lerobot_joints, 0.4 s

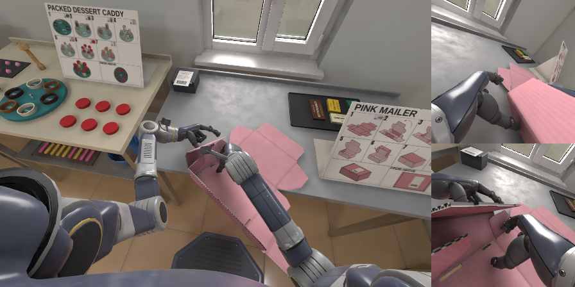R joints -6 10 -37 98 -12 -71 59, 431 50 805, 0 32 -95, 99 -12 -4, 68, tips 15 5 125, 24 89 126, 6 88 125, -10 40 66, -21 39 59. L joints 5 21 18 63 62 -89 -21, 493 107 818, -31 -85 -42, -95 32 4, 96, tips 19 11 123, 24 -106 124, 6 -106 125, -10 -41 66, -21 -39 59. Torso joints 580. Base. Head 10 57. Camera 102 13 1429, 54 10 -84, 18 -98 0
{"right_j1.pos": -6.4, "right_j2.pos": 9.6, "right_j3.pos": -37.5, "right_j4.pos": 98.1, "right_j5.pos": -12.3, "right_j6.pos": -71.4, "right_j7.pos": 59.1, "right_grip.pos": 71, "right_thumb_x.pos": 15.1, "right_thumb_y.pos": 5.2, "right_thumb_z.pos": 124.5, "right_index_x.pos": 24.1, "right_index_y.pos": 88.6, "right_index_z.pos": 125.7, "right_middle_x.pos": 6.1, "right_middle_y.pos": 87.9, "right_middle_z.pos": 125.4, "right_ring_x.pos": -9.9, "right_ring_y.pos": 40.4, "right_ring_z.pos": 66.0, "right_little_x.pos": -21.2, "right_little_y.pos": 39.4, "right_little_z.pos": 59.2, "left_j1.pos": 5.4, "left_j2.pos": 21.2, "left_j3.pos": 18.5, "left_j4.pos": 62.7, "left_j5.pos": 62.5, "left_j6.pos": -89.0, "left_j7.pos": -21.1, "left_grip.pos": 100, "left_thumb_x.pos": 19.0, "left_thumb_y.pos": 11.2, "left_thumb_z.pos": 122.6, "left_index_x.pos": 23.7, "left_index_y.pos": -105.7, "left_index_z.pos": 123.9, "left_middle_x.pos": 6.3, "left_middle_y.pos": -106.1, "left_middle_z.pos": 125.1, "left_ring_x.pos": -9.7, "left_ring_y.pos": -40.5, "left_ring_z.pos": 65.9, "left_little_x.pos": -21.5, "left_little_y.pos": -39.3, "left_little_z.pos": 59.2, "t1.pos": 580.1, "forward.pos": 0.0, "left.pos": 0.0, "turn_left.pos": 0.0, "pan.pos": 10.4, "tilt.pos": 56.5}

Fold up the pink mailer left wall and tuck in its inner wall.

{"right_j1.pos": -4.1, "right_j2.pos": 7.5, "right_j3.pos": -36.3, "right_j4.pos": 97.3, "right_j5.pos": -15.5, "right_j6.pos": -68.3, "right_j7.pos": 56.1, "right_grip.pos": 71, "right_thumb_x.pos": 15.1, "right_thumb_y.pos": 5.0, "right_thumb_z.pos": 124.6, "right_index_x.pos": 24.1, "right_index_y.pos": 87.6, "right_index_z.pos": 125.7, "right_middle_x.pos": 6.1, "right_middle_y.pos": 88.1, "right_middle_z.pos": 125.5, "right_ring_x.pos": -10.0, "right_ring_y.pos": 40.6, "right_ring_z.pos": 66.2, "right_little_x.pos": -21.1, "right_little_y.pos": 39.4, "right_little_z.pos": 60.0, "left_j1.pos": 5.4, "left_j2.pos": 21.2, "left_j3.pos": 18.5, "left_j4.pos": 62.8, "left_j5.pos": 62.4, "left_j6.pos": -89.0, "left_j7.pos": -21.0, "left_grip.pos": 100, "left_thumb_x.pos": 16.1, "left_thumb_y.pos": 12.4, "left_thumb_z.pos": 122.6, "left_index_x.pos": 23.7, "left_index_y.pos": -106.1, "left_index_z.pos": 124.2, "left_middle_x.pos": 6.3, "left_middle_y.pos": -106.3, "left_middle_z.pos": 125.1, "left_ring_x.pos": -9.8, "left_ring_y.pos": -40.6, "left_ring_z.pos": 65.2, "left_little_x.pos": -21.3, "left_little_y.pos": -39.3, "left_little_z.pos": 59.3, "t1.pos": 580.1, "forward.pos": 0.0, "left.pos": -0.1, "turn_left.pos": 0.0, "pan.pos": 10.4, "tilt.pos": 56.5}
